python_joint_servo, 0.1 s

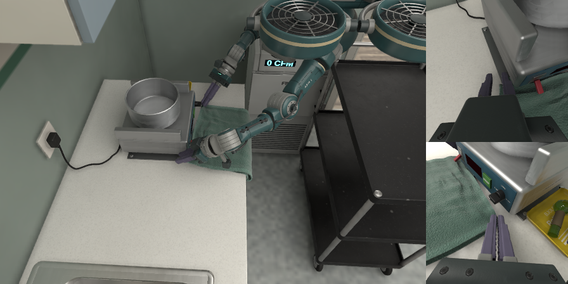R joints 52 -7 -72 71 -155 47 28, 422 197 933, 52 61 -60, 76 -64 0, 3. L joints 46 47 4 38 65 -68 -59, 482 479 946, 70 -18 -69, -26 -97 -1, 18. Torso joints 582. Camera 338 1072 1796, 4 -62 -79, -100 -5 0
right.servo_j([0.914, -0.130, -1.260, 1.237, -2.706, 0.815, 0.488])
right.gripper.move(0.003)
left.servo_j([0.801, 0.819, 0.072, 0.658, 1.138, -1.179, -1.028])
left.gripper.move(0.018)
torso.move(0.582)

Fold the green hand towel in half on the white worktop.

right.gripper.move(0.006)
left.servo_j([0.713, 0.863, 0.116, 0.788, 1.174, -1.234, -0.984])
left.gripper.move(0.024)
